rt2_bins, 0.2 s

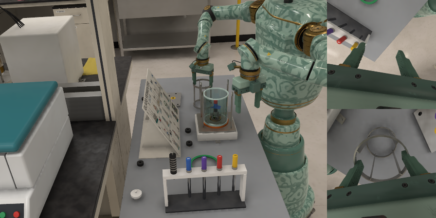R 352 -255 137, 0 0 -100, 73 -69 0, 86. L 388 372 341, 0 1 -100, -99 -17 0, 70. Base. Camera 892 1385 982, -16 -85 -50, -97 22 -6

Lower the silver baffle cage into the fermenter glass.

0 129 136 152 128 128 126 0 128 128 128 128 128 128 93 128 128 128
